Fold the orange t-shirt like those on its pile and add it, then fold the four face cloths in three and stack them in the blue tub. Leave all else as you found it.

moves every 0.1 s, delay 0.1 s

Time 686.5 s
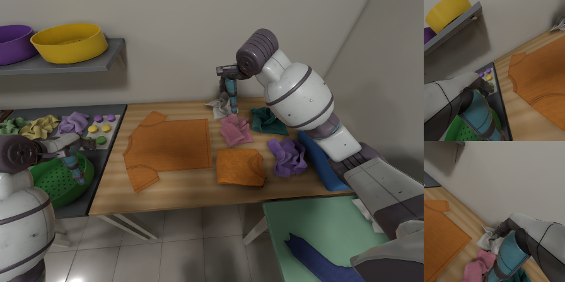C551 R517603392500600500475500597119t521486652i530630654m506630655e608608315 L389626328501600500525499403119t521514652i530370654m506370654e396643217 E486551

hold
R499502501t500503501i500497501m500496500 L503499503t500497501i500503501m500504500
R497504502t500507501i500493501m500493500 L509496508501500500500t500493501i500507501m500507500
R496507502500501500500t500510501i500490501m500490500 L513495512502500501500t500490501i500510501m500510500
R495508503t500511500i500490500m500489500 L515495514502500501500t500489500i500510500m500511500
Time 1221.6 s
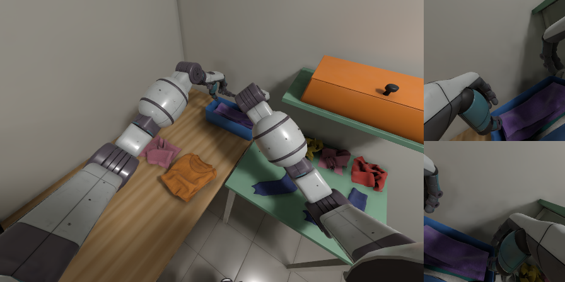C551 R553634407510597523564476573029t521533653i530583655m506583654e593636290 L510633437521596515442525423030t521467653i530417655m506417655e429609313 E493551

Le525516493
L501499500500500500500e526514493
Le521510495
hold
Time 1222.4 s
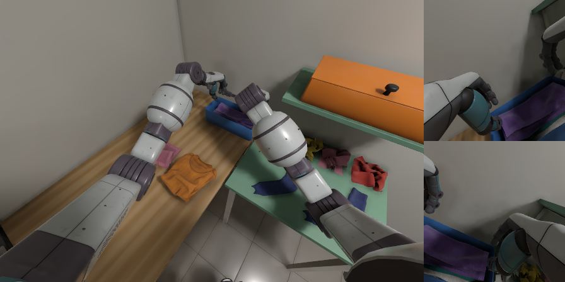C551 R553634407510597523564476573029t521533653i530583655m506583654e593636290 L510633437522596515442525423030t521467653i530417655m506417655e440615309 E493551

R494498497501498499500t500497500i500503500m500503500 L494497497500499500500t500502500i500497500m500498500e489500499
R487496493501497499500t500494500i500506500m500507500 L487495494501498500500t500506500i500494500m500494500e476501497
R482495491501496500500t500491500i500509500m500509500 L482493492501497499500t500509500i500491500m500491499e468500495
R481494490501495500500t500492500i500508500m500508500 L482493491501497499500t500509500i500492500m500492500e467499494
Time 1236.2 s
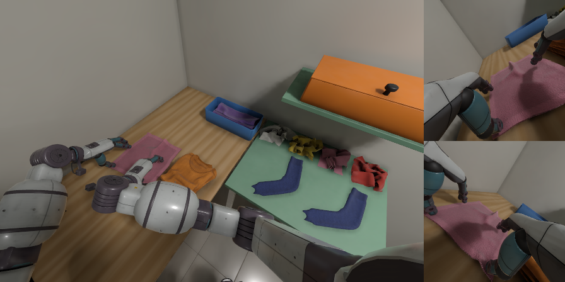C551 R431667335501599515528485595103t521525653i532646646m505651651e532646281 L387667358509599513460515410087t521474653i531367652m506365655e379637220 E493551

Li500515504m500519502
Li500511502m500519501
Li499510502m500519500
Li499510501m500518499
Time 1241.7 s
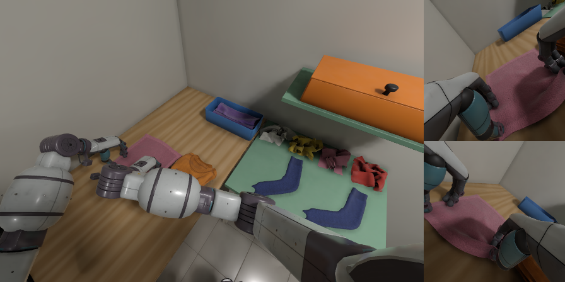C551 R432668337501600502531497595000t524554649i530576653m505571653e534641292 L389668362501600502455502411038t521482654i530425655m506422654e376634230 E493551

R500502503t501523490i499483494m501489496 L502505503i500506500m500505500
R500502503 L502505504i500507500m500505500
R501502502 L502505504i500507499m500505500
R501502503t502524489i500482493m501489495 L502505503i500507499m500505500
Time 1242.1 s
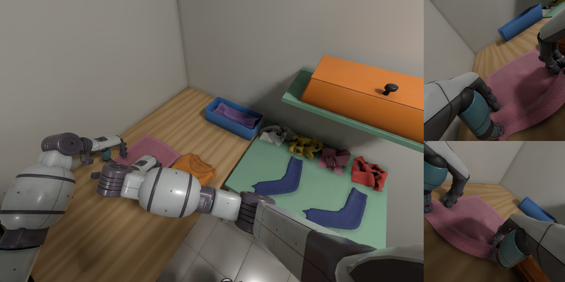C551 R433668338501600502531498595000t524554650i530577654m505570654e534641292 L390668363501600502455502411032t521482654i530432655m506429654e376635231 E493551

Ri500481493m501488495 L501505502i500507499m500505500
Lm500505500
Lm500505500
Lm500505500
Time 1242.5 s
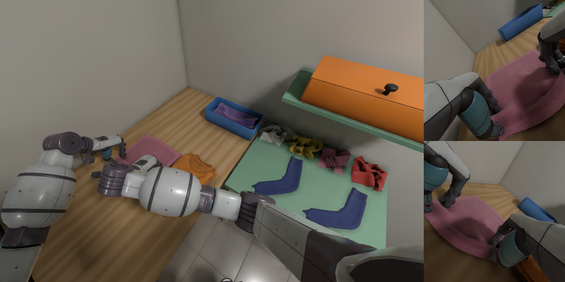C551 R433668338501600502531498595000t524554650i531577654m505569654e534641292 L390668363501600502455502411025t520482654i530439654m506435655e376635231 E493551

Lt501483498i500505498m500502499
Lt503469495i499513495m500505497
Lt504459490i499520491m501509495
Lt504465489i499517491m501510495
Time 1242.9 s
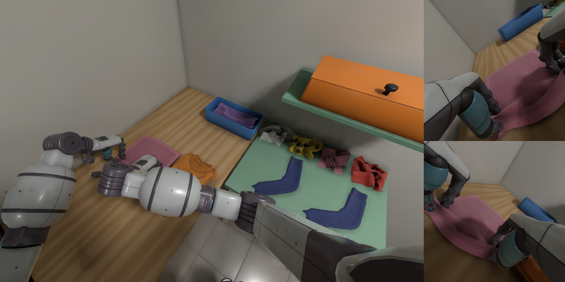C551 R433668338501600502531498595000t524554650i531577654m505569654e535641292 L390669363501600502455502411005t521467652i529444652m506440653e377635231 E493551

Lt504467489i499518491m501509496
Lt504466489
Lt504466488
Lt504465488
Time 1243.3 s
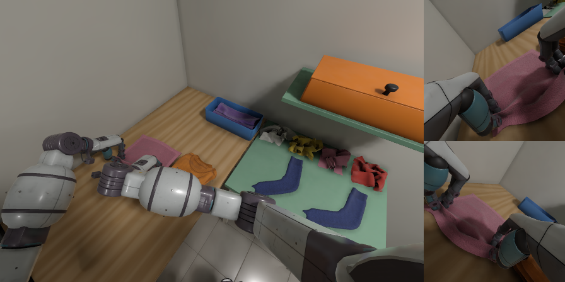C551 R433668338501600502531497595000t524554650i531577654m505569654e535641292 L390669363501600502455502411002t522465653i530444653m507443652e377635231 E493551

R502499503501500500500 L501500503501500499500
R504495506502499500500 L502495505502499498500m500508496
R505491509503498500500 L502489508503499497500
R506487510503498500500t501524489 L503485508503499497500
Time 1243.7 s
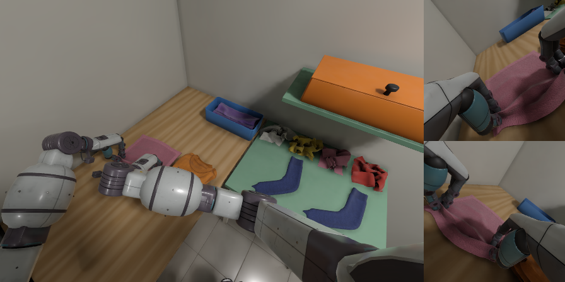C551 R434666340501600505530495595000t525555650i531577654m505569654e537640293 L391666365503600504455505411001t522465653i530443653m509443653e377635231 E493551

R507485510504498500500 L503483508503499497500
R508484511504498501500m502489495e510494512 L503483509503499497500
R508483513505498500500i498480493e511492513 L504481511504500497500
R509480515505498500500e511491514 L506479513505500497500
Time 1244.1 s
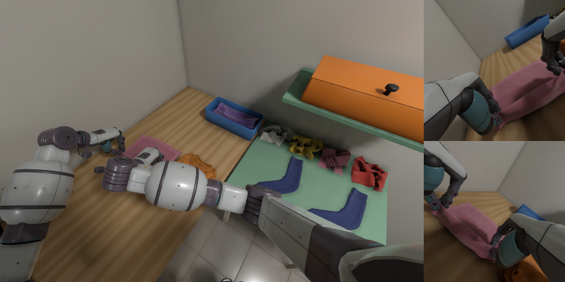C551 R438659346500599511527489596000t525555650i530577654m506569654e541638298 L392658369507599509457511411001t522465653i530443653m509443653e378635234 E493551

R510477516505498500500t501524488 L507475515505500497500
R512476517506498499500m501488494 L508475515505500496500
R512472519507498499500t501525488 L510472518506500496500
R512471520507498499500 L511470520506500496500
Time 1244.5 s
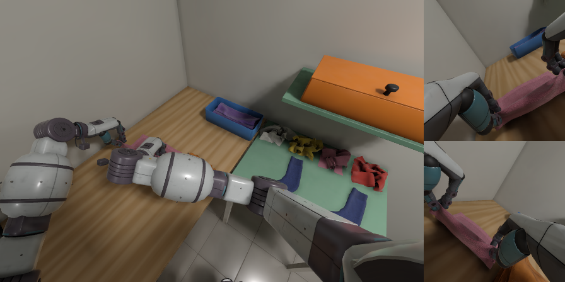C551 R442648353500598520524480595000t525555650i529577654m506569654e545633304 L396647376513598517458521412001t522464653i530443653m509443653e379634240 E493551

R513470522507498499500e514485520 L512469521506501496500m498508495e508501520
R513469523508497499500i500479492e515483521 L513469522507501496500
R514468523508497499500e515484519 L515470523507500495500
R515469523508498499500e515484516 L515469523507500495500t503466488
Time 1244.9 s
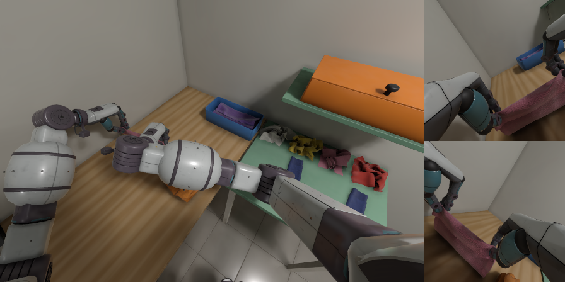C551 R448634363501595531520469593000t525555650i529577654m506569655e551627312 L402634386519595526459532415000t522464653i530442653m506444652e382634248 E493551

R516470522507500499500e514485515 L515470521506501496500
R517471521507501499500e514485514 L516472520506501497500
R517474519506501499500 L517475519505501497500
R518475518506501499500 L518475518505502497500
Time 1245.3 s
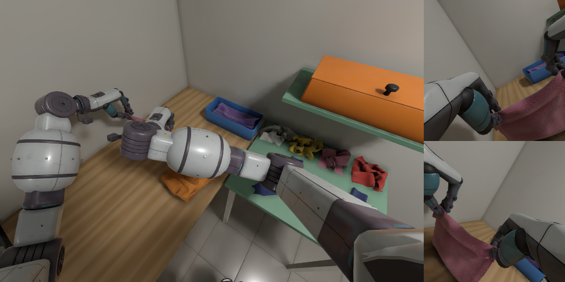C551 R455622372502591541520460589000t525555650i529577654m506569655e557621318 L409622395524591533459541418000t522463653i530442654m506444652e386633258 E493551

R518477515506501499500 L518477516505502497500
R517479514505501499500 L517480514505501497500
R516482513504501500500e514490508 L516482513504501498500
R514484511504501500500e513490507 L515485511503501498500
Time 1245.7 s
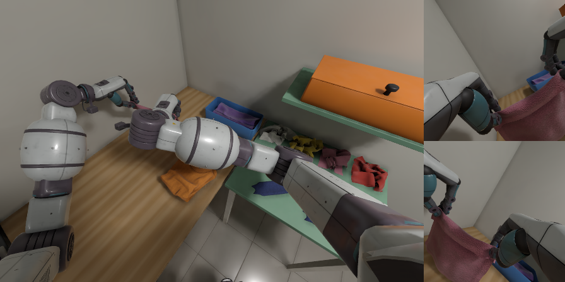C551 R462612379504588547520454586000t525556650i529577654m506570655e563616322 L416612402528588538459547422000t522463653i530441654m506444652e389632265 E493551

R514487509504501499500e512492505 L513487510503501498500
R512488508504501499500e510493504 L512488509503500498500
R511490507 L511490508503500498500
R510490507502501500500 L510491507
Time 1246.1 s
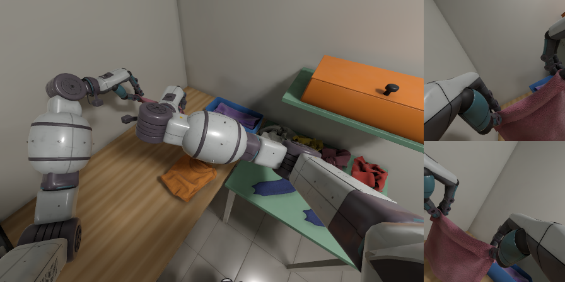C551 R467607383505586551521449583000t525556650i529577654m506570655e567613324 L422607406531586542460551424000t522463653i530441654m506444652e393632269 E493551

R506493505502500500500 L506494505
R502497502 L502498502501500500500
hold
hold
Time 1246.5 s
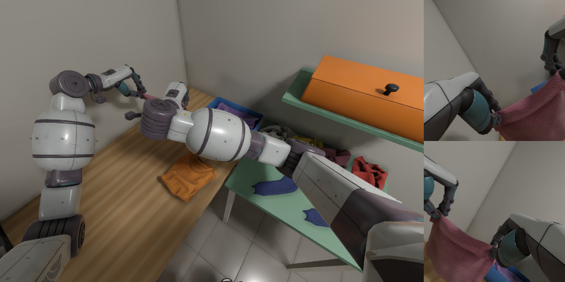C551 R469605384505585552521448583000t525556650i529577654m506570655e569613324 L423606407531585543460552425000t522463653i530441654m506444652e393631271 E493551

hold
hold
hold
hold
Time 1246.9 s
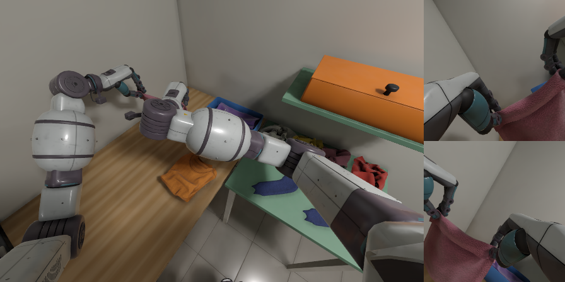C551 R469605384505585553521448583000t525556650i529577654m506570655e569613324 L423606407531585543460553425000t522463653i530441654m506444652e393631271 E493551

hold
Re496508494
Re491519486
Re486527479
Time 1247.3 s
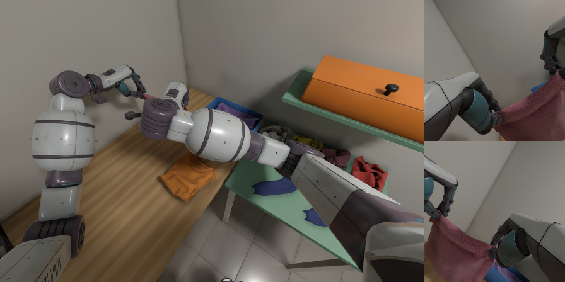C551 R469605384505585552521448583000t525556650i529577654m506570655e567616321 L423606407531585543460552425000t522463653i530441654m506444652e393631271 E493551

Re484528477
Re483527476 L500499500
Re482526475
Re481525474
